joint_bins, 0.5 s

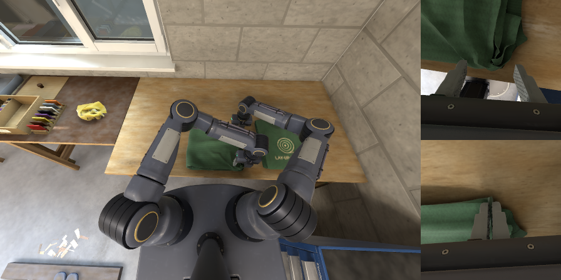R joints 39 85 61 80 -94 73 -133, 545 -195 784, 0 5 -100, -7 -100 -5, 4. L joints -21 95 52 84 -84 79 100, 306 -176 824, 1 14 -99, -7 -99 -14, 64. Torso joints 583. Base. Head -2 61. Camera 39 -5 1579, 48 -2 -88, -4 -100 0

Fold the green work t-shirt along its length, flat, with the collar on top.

127 129 128 127 129 128 128 12 128 128 128 128 128 128 128 148 128 128 128 128 128 128
